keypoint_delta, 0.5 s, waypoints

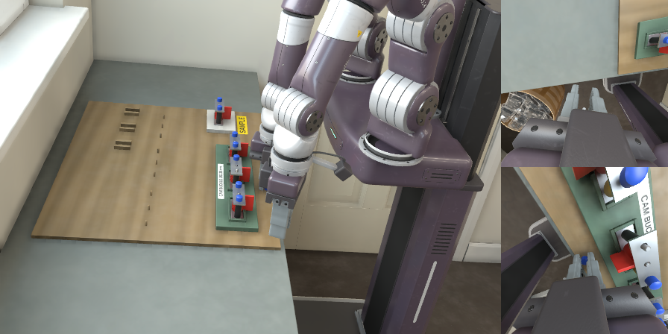R 118 735 1143, 0 100 0, -98 0 22, 13. L 118 614 823, 0 100 1, 29 0 96, 24. Base. Camera 759, 5 52 85, 99 -11 0

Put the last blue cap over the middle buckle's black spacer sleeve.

R484425494488500503513500497 L500500500 B500500500
